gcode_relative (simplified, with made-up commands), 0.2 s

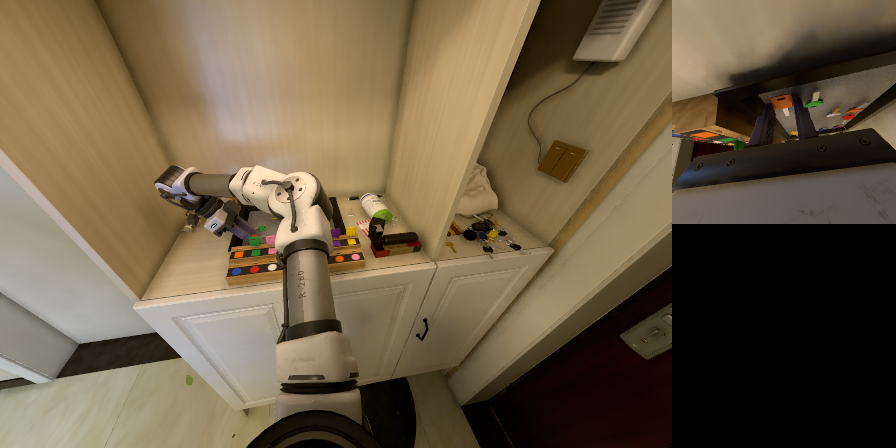R 800 123 23, -2 -58 -81, 100 -4 0, 26. Base. Head -12 38. Camera 254 -18 457, 77 -17 -61, -21 -98 0

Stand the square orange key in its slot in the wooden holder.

G91 G1 X-0.1 Y-0.1 Z5.4 A0.6 B-0.6 C-0.5 S0.0
